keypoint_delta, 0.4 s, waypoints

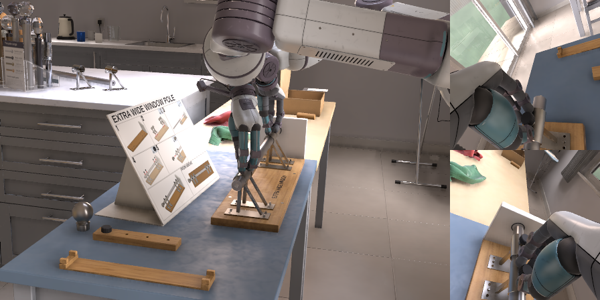R 157 390 1775, 4 100 6, 51 -7 86, 13, tips 19 41 153, 34 72 154, 9 77 156. L 60 390 1351, 3 100 -6, -30 7 95, 16, tips 20 -40 152, 34 -80 155, 9 -72 153. Base. Camera 533, 1 26 97, 100 -3 0

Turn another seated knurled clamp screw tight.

R500500500508500510495502488t509515496i499498499m499487494 L495500497502498485508501525t503488497i499508498m499506498 B500500500
